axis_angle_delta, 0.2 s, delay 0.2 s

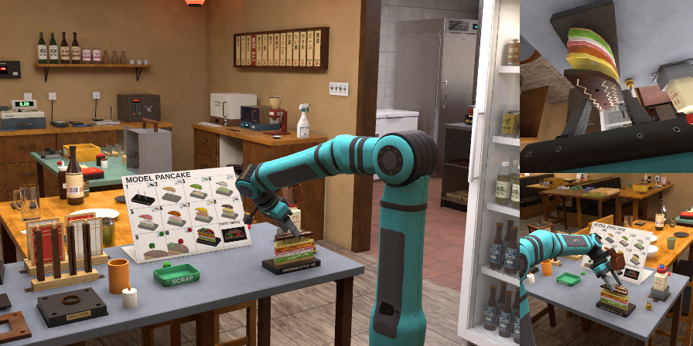R 569 2 119, 4 -62 -78, 100 8 -2, 55. Base. Camera -963 861 645, 88 -43 -19, -44 -90 1

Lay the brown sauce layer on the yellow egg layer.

position: 0.0 0.0 -1.5; gripper: 4.5
